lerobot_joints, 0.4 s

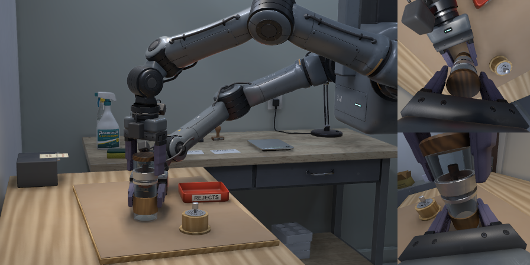R joints 66 20 -95 61 -2 37 -116, 623 86 1112, 13 97 -18, 99 -14 0, 60. L joints 115 -1 -139 63 -54 44 -151, 622 81 1192, 0 0 -100, -78 62 0, 72. Torso joints 586. Base. Camera 660 1487 1544, -12 -98 -19, -99 12 1
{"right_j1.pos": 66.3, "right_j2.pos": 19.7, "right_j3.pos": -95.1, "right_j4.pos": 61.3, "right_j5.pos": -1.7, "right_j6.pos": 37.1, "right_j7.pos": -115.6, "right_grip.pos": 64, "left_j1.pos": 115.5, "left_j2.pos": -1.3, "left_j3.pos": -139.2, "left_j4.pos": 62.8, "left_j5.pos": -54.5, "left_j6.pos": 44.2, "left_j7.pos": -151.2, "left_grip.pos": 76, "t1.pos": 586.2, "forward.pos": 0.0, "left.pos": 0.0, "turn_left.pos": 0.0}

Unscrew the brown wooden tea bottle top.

{"right_j1.pos": 66.2, "right_j2.pos": 19.7, "right_j3.pos": -95.0, "right_j4.pos": 61.2, "right_j5.pos": -1.6, "right_j6.pos": 37.2, "right_j7.pos": -115.5, "right_grip.pos": 54, "left_j1.pos": 116.5, "left_j2.pos": -1.7, "left_j3.pos": -141.2, "left_j4.pos": 63.8, "left_j5.pos": -51.6, "left_j6.pos": 45.2, "left_j7.pos": -166.1, "left_grip.pos": 76, "t1.pos": 585.7, "forward.pos": -0.1, "left.pos": 0.1, "turn_left.pos": 0.0}
